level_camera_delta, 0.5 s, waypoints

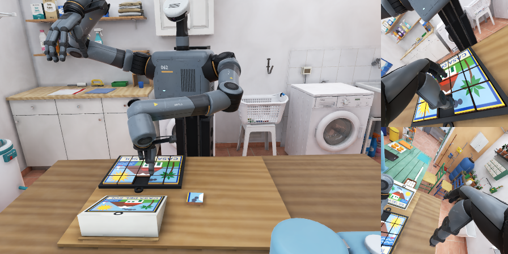R -380 44 838, 0 100 0, -30 0 -96, 96, tips 17 -13 122, 29 106 123, 6 107 125, -18 107 121. L -155 429 801, -2 99 11, 20 11 -97, 57, tips 16 -10 124, 27 -84 125, 6 -83 124, -13 -41 63. Base. Camera 497, -1 34 94, 100 3 0

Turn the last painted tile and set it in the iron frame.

R501500500500500500500i500500500m500500500r500500500 L591499421494414496501t500500500i500500500m500500500r500500503 B500500500
